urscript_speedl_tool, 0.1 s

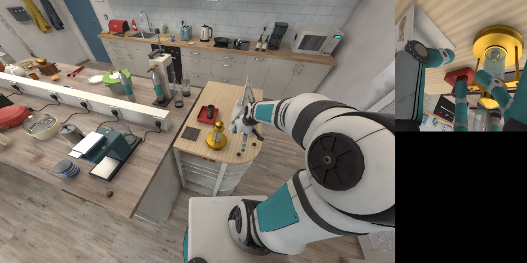R 248 570 497, 7 91 40, -94 -7 32, 41, tips 0 -28 146, 111 -36 130, 17 23 145, -17 23 146, -111 -36 131. Base. Camera 777, 0 76 65, 100 0 0

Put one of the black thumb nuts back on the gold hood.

speedl(in_tool([-0.010, -0.171, 0.153, 0.05, 0.52, -0.16]), a=5)
rq_move(186)
set_thumb([0.000, -0.040, 0.019])
set_index([0.023, -0.013, -0.023])
set_middle([0.016, 0.021, 0.017])
set_ring([-0.016, 0.025, 0.014])
set_little([-0.026, -0.015, -0.030])
set_base([0.000, 0.000, 0.00])
